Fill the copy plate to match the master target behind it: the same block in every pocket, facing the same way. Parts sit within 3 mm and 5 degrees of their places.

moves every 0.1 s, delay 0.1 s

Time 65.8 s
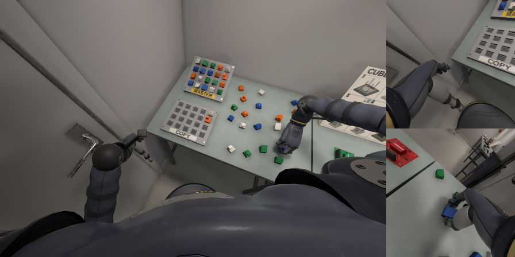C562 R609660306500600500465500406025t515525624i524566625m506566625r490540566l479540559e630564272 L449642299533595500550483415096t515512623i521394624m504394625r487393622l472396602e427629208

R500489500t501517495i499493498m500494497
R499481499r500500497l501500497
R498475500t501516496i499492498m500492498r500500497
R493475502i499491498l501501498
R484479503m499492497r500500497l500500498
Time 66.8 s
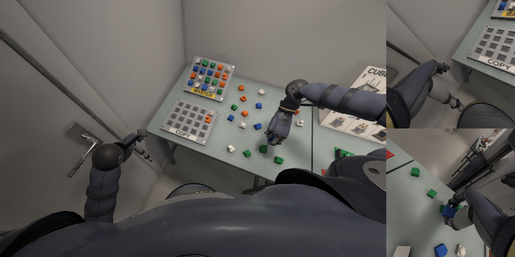C562 R582644312500600500465500406023t515527624i524565625m506565625r490540558l478540553e627563279 L449641299533595500550483415096t515512623i521394624m504394625r487393622l472396602e427629209

R432499514
R433499514r500501499l500501499
R433499514e465516538
R433500514e460513538
R433500515t502516496r500502499
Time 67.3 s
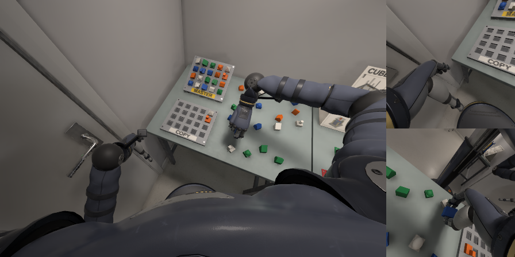C562 R545643320500600500464500407023t515527624i524565625m506565625r490541556l478542551e609573300 L449641299533595500550483415096t515512623i521394624m504394625r487393622l472396602e427629209

R433500514500501500500
R433500514
R432500514501501501500
R434500514e443506522
R440501512e445503517
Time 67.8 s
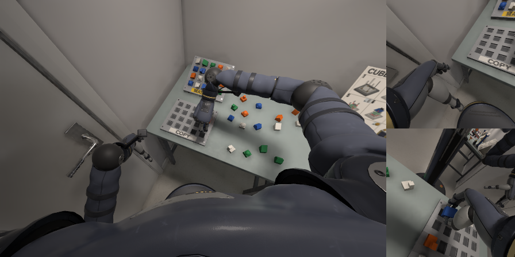C562 R508644329500600499463500407023t515527624i524565625m506565625r490543556l478542551e579580316 L449641299533595500550483415096t515512623i521394624m504394625r487393622l472396602e427629208

R449503510e451503511
R464505508
R479508505
R492514502
R499518500
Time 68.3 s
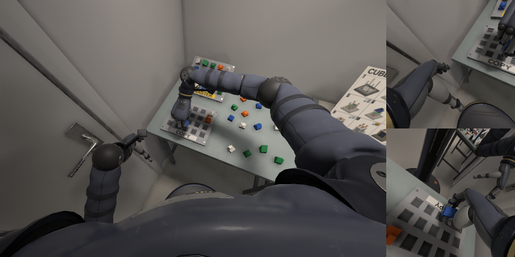C562 R490648333500600500463500407023t515527624i524565625m506565625r490543556l478542551e561582319 L449641299533595500550483415096t515512623i521394624m504394625r487393622l472396602e427629208

R501517500
R500514500
R500509500
R500505500
hold
